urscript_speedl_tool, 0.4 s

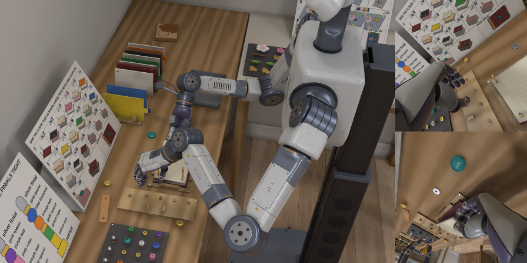R -21 1264 1376, -20 14 -97, -1 99 15, 5, tips 16 36 125, 24 56 125, 4 57 125, -13 57 122, -27 54 109. L -70 1229 1170, 0 100 0, 99 0 -17, 31, tips 15 -24 125, 21 -70 126, 4 -70 126, -12 -70 122, -28 -72 110. Base. Camera 1325, 4 66 75, 100 -6 0

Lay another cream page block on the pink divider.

speedl(in_tool([0.000, 0.018, -0.010, -0.40, -0.37, 0.09]), a=5) # right
rq_move(227) # right
set_thumb([-0.001, -0.010, 0.000]) # right
set_index([0.005, 0.010, 0.001]) # right
set_middle([0.000, 0.009, 0.000]) # right
set_ring([0.000, 0.010, -0.001]) # right
set_little([0.000, 0.005, 0.000]) # right
speedl(in_tool([0.000, 0.000, 0.000, 0.00, 0.00, 0.00]), a=5) # left
rq_move(173) # left
set_thumb([0.000, 0.000, 0.000]) # left
set_index([0.000, 0.000, 0.000]) # left
set_middle([0.000, 0.000, 0.000]) # left
set_ring([0.000, 0.000, 0.000]) # left
set_little([0.000, 0.000, 0.000]) # left
set_base([0.000, 0.000, 0.000])
